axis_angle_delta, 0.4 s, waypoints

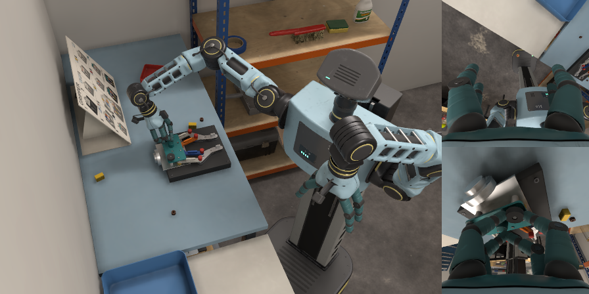R 267 -549 93, -24 36 -90, -82 -57 -1, 22, tips 19 -20 130, 19 18 131, -19 -10 123, -19 -18 129. L 412 166 533, 0 0 -100, 0 -100 0, 112, tips 19 66 131, 19 -66 131, -19 -66 131, -19 66 131. Base. Camera 996 349 1375, -49 -43 -76, -67 74 2

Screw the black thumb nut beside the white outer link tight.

right position: -0.3 0.1 0.0; rotation: -0.32 0.06 0.94 3.9; gripper: 2.6; thumb: 0.0 -0.3 0.1; index: 0.0 0.0 0.0; middle: 0.0 1.4 0.8; ring: 0.0 -0.1 0.2
left position: -0.1 0.0 0.0
